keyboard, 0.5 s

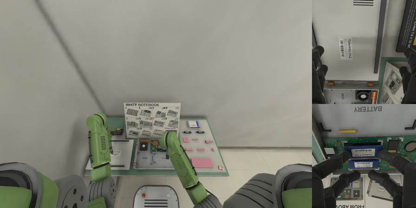R 71 761 294, 1 97 26, -100 1 1, 45, tips 19 -30 146, 18 31 147, -18 15 143, -18 -14 143. L -302 705 297, 0 100 0, 0 0 100, 126, tips 18 74 147, 18 -74 147, -18 -74 147, -18 74 147. Base. Camera 822, 0 74 68, 100 0 0

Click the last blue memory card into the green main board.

R> a1 f2 x15 thumb 0 1 -1 index 0 -3 -2 middle 0 -2 0 ring 0 1 0
